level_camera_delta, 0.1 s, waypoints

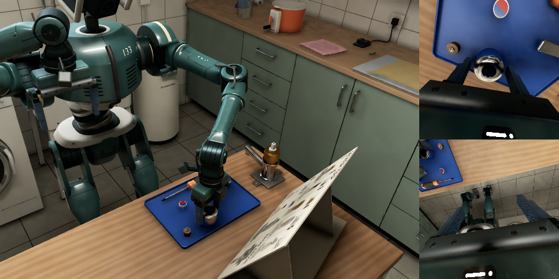R -299 455 720, 0 100 0, -79 0 -62, 110. L 34 780 748, -1 100 -1, 61 2 79, 72. Base. Camera 821, 3 57 82, 100 -5 0

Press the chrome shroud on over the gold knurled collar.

R500500500 L500499500500500500458 B500500500
